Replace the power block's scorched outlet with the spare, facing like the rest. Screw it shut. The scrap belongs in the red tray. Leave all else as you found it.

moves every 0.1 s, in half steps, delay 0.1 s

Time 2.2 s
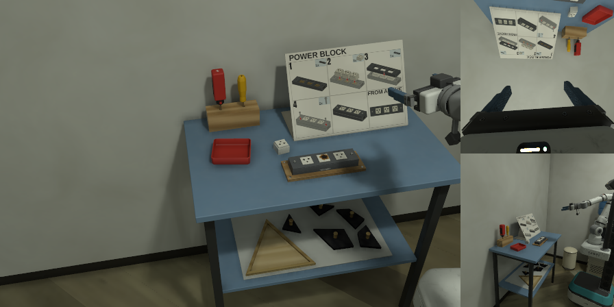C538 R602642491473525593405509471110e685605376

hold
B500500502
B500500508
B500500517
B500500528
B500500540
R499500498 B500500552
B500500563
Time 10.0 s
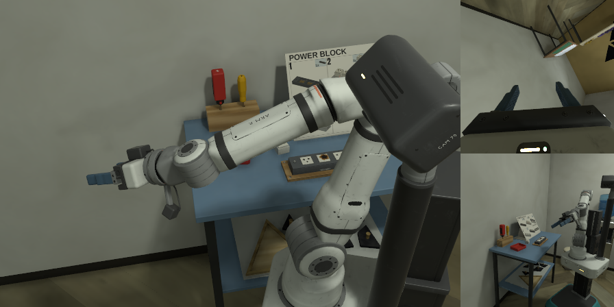C538 R426648433415536538449458425076e564602419

R492516617463550508500
R496516615465550510500
R500516614465550510500
R503516612464550513500
R508516611465552514500
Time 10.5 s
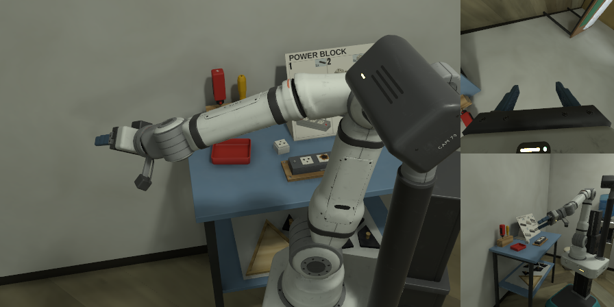C538 R424652462432546558430436469076e551599414

R509514609467552516500
R512516607467552516500
R514516606469552516500
R517516603471552518500
R520516601470550521500
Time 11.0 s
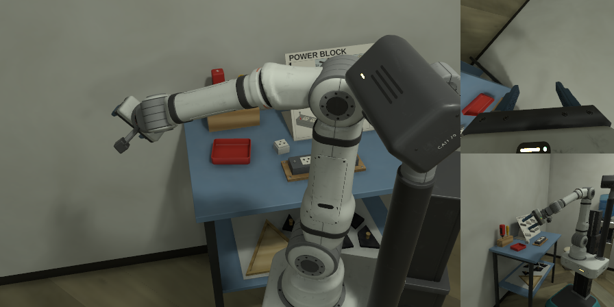C538 R428657489454556568438424520076e537598417

R525516600470550521500
R527516600473552521500
R529516599473552521500
R532516597474552522500
R538514595476552524500
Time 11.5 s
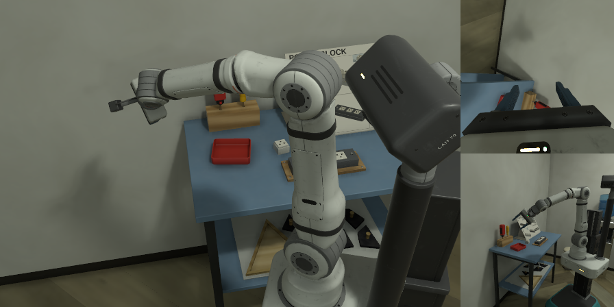C538 R434661515473567569470426560076e525599425

R538516592477552523500
R541516592477552523500
R543516591478552524500
R547516590480552526500
R549516589480552526500
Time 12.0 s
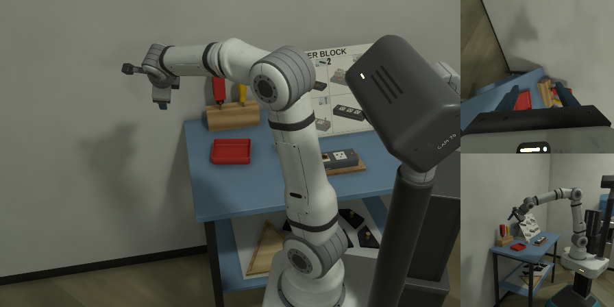C538 R445665538488577563517439577076e516602438

R553516588481552525500
R555516587482552526500
R558514587482552526500
R559514586484552528500
R564516585484552528500
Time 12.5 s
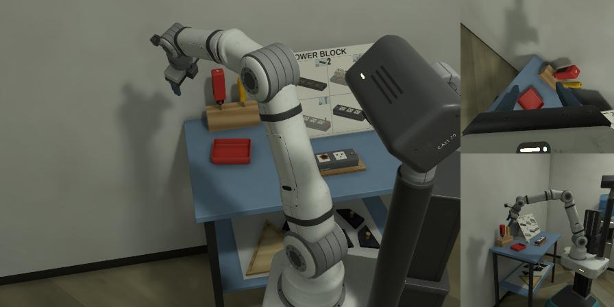C538 R459669560496585553563462567076e513608454

R567516582484552528500
R569514583485552527500
R570514580486552528500
R566514572490546526500
R561512562490540523500
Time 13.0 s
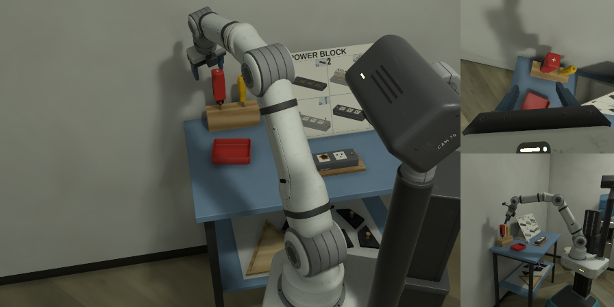C538 R476673580495590543593489534076e515617471

R544508544492528516500
R528504529495518509500
R513500513500508503500
hold
hold
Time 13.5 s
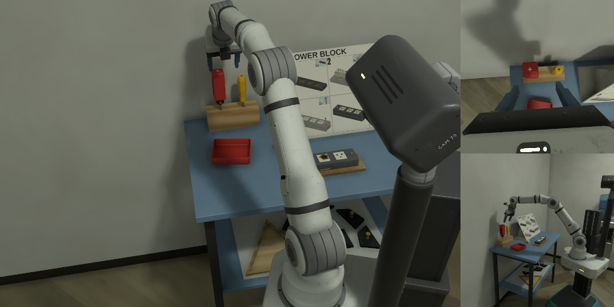C538 R484675589494592539599500517076e517621477

R499500498500500500500
R500500500
R500500500
hold
hold
R496508505500500500481
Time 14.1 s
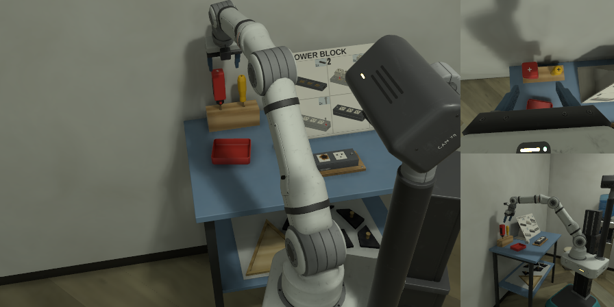C538 R484675589494592539599500517076e517621477

R491518512
R483532521500502500500
R478542527
R478552530
R482556532
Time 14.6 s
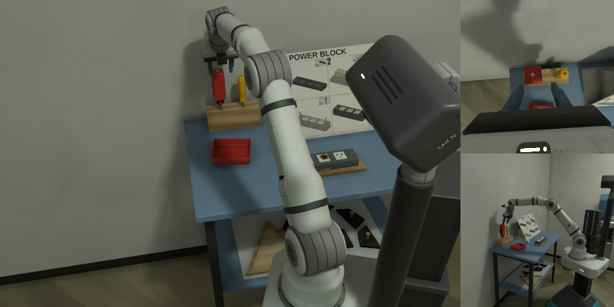C538 R480683594494592539599500516057e514626483

R488558530501500502500
R491556527
R494554525
R496550521
R498538517
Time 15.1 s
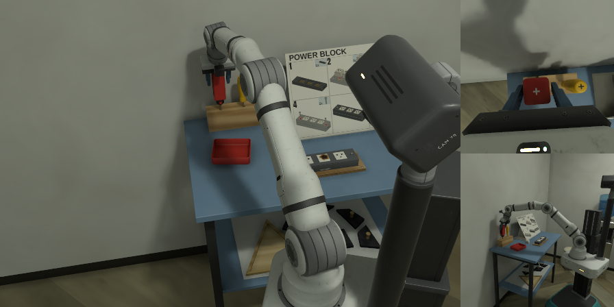C538 R477697601494592539599500516057e512634490

R499524511
R499510506
R500506503502500499460
R501502502502500499460
R500502500500500500460
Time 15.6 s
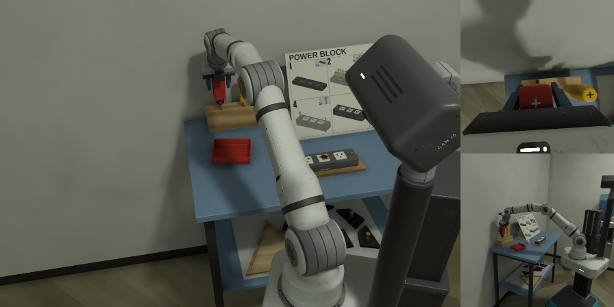C538 R477701602494591540599499516055e511636491

R500502500500502500460
R500502500500502500460
R500500500500500500490
R500500500500500500490
R500500500500500500490
hold
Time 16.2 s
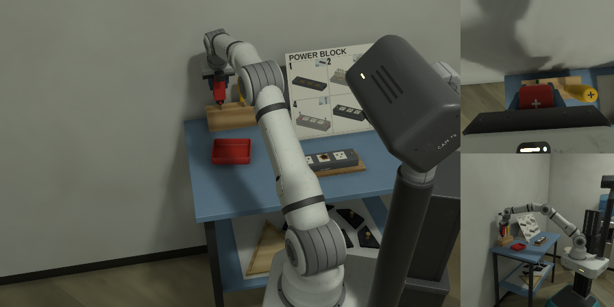C538 R477701602494591540599500515042e511636491

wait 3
R500486500
R500470500
R501438502
R501414502
R503402500
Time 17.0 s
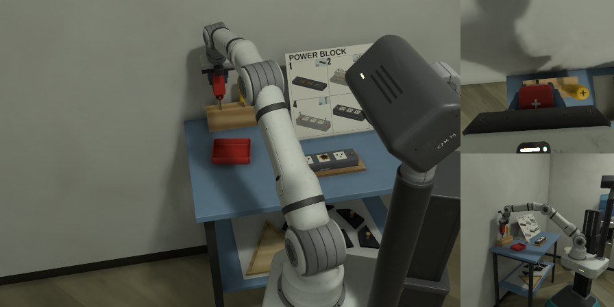C538 R477691603494591540599500515042e512635491

R508408497
R526430485
R549454472500502500500
R577478455500504500500
R591494444500506500500
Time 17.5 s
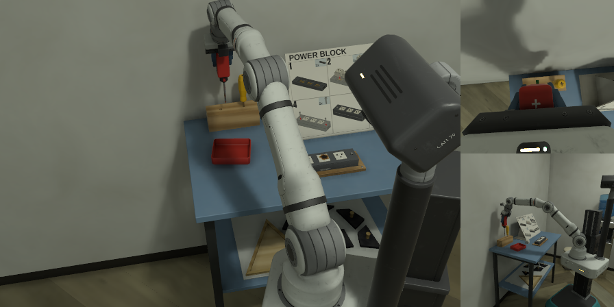C538 R486676598495591540599500514042e516627485

R600504440500506500500
R600504440500506500500
R599504438
R599506438500504500500
R600504440500506500500
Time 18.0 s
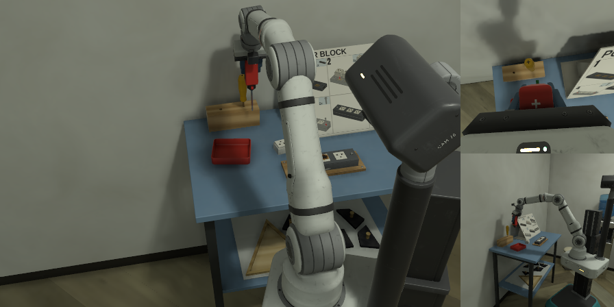C538 R511678583496591541600500510042e529612467

R600506440500506500500
R600506440499506498500
R600504440499506498500
R599504441
R599506441500504500500
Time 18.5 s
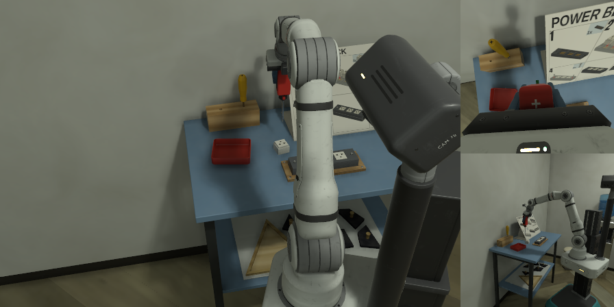C538 R536680568498591541600500505042e537605452

R599506438500506500500
R599504438500506500500
R599504441500506500500
R599506441500506500500
R599506441499506498500
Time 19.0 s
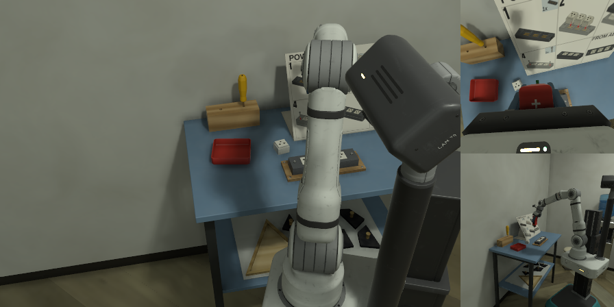C538 R561682552499591542600501500042e542601441

R599506441500506497500
R592510446
R583516451500504500500
R559518465
R534518479
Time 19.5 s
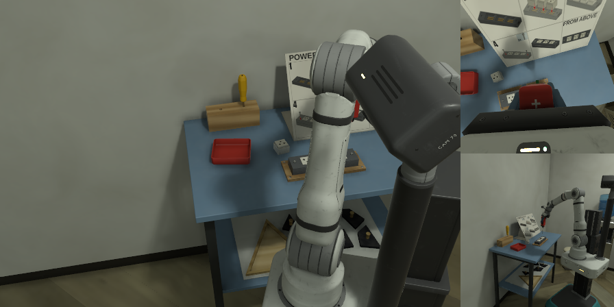C538 R583685539501591543600500497042e545600435

R513510490
R505504496
hold
hold
hold
hold
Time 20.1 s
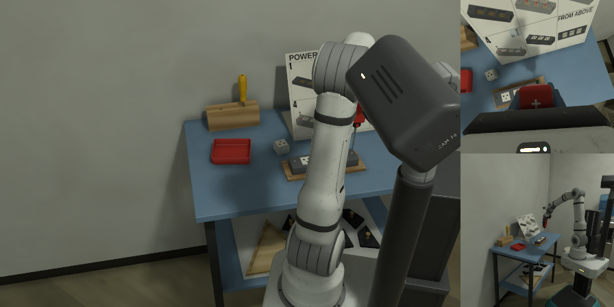C538 R585687538501591542600500497042e546600435

hold
R500504500
R500512500
R500518500
R500518500
R500516500
R500518500
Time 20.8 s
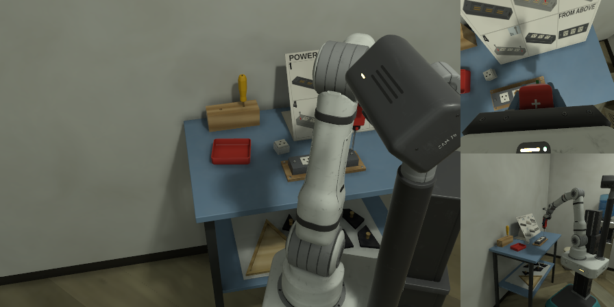C538 R585691539501591542600500497042e546601437

R500518500
R499516498
R499516498
hold
hold
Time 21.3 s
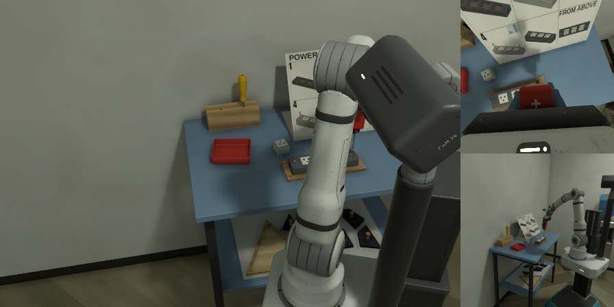C538 R585693538502590543600500496042e547601437

hold
R498514501
hold
hold
hold
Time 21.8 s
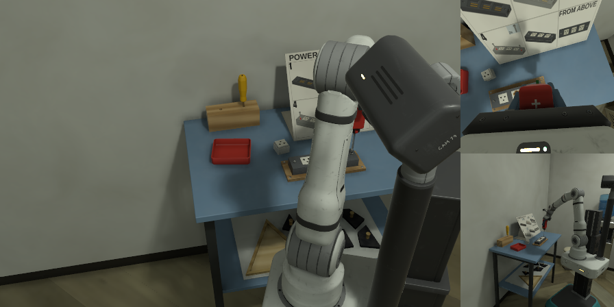C538 R585692538502590543600500496042e547601437

R500514500
hold
hold
R498514501
hold
